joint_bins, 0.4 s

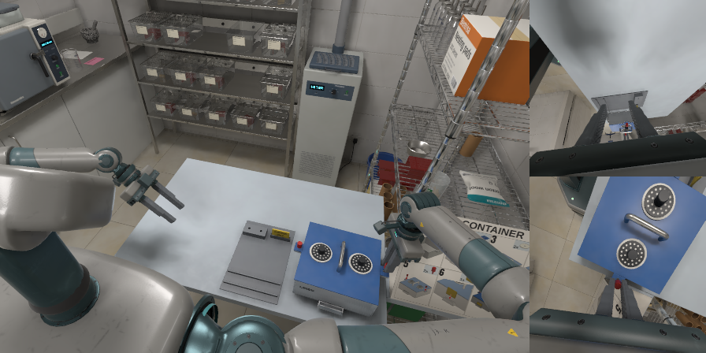R joints 103 76 -114 104 -90 78 -78, 512 -526 121, 0 0 -100, 96 27 0, 14. L joints 83 63 -97 121 111 -44 -45, 494 158 158, 1 -71 -71, 100 2 0, 50. Torso joints 769. Base. Camera -52 -285 912, 71 19 -68, 27 -96 2

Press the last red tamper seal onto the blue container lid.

127 128 127 128 127 126 128 1 128 128 128 128 128 128 128 100 128 128 128 128
